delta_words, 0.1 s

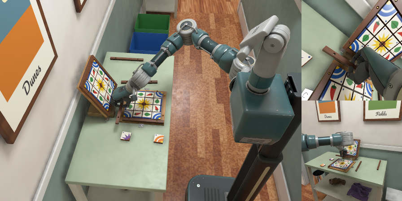R -156 1055 904, -1 100 0, -100 -1 10, 4, tips 18 33 106, 18 59 108, 6 45 63, -10 42 56, -22 42 51. Base. Camera 1105, 0 74 67, 100 0 0

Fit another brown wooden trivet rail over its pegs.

R right 6 down 9 away 37 ccw 1 close 4t500504498i501494497m500500501r500500500l500500500 B500500500
